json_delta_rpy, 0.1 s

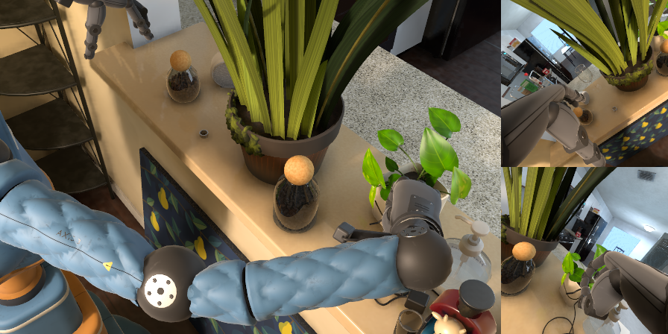R 520 -608 186, 23 31 -92, 85 40 35, 0, tips 18 39 108, 24 50 109, 6 45 63, -14 43 57. L 363 -47 285, 0 0 -100, -100 0 0, 96, tips 17 13 122, 29 -106 123, 6 -107 125, -18 -107 121. Camera 36 -866 833, 42 54 -73, 78 -62 0

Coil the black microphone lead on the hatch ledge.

{"right": {"position": {"x": 0.8, "y": 1.3, "z": -3.1}, "rotation": {"roll": -2.2, "pitch": -2.2, "yaw": 3.0}}}
